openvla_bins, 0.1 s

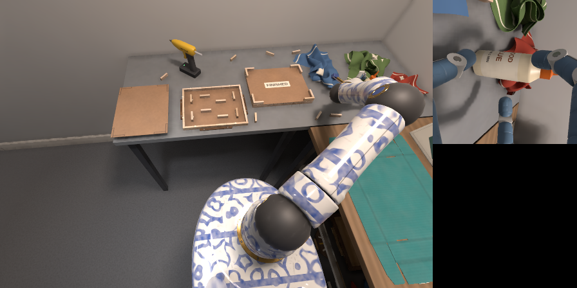R 634 -250 882, 73 -26 63, 61 -18 -77, 68, tips 0 -43 146, 34 20 146, -38 23 146. Base. Head -6 60. Camera 703, 0 -50 -87

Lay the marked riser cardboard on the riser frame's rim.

121 130 120 128 128 128 134 128 128 128 128 128 128 129 128 127 128 128 128 128 128
